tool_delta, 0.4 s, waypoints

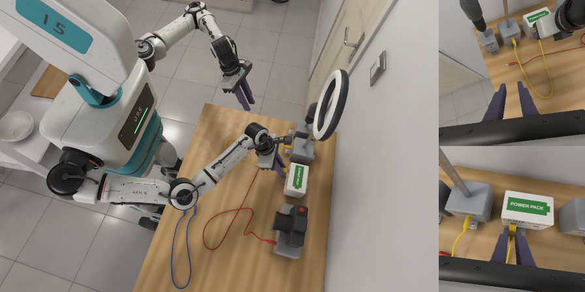R 226 924 367, 47 87 -14, -28 0 -96, 16. L 100 805 598, 41 88 -24, -51 0 -86, 28. Base. Camera 1827, -2 89 46, 100 2 0

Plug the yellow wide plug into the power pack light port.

R509500505500502500485 L501500501500500500500 B500500500
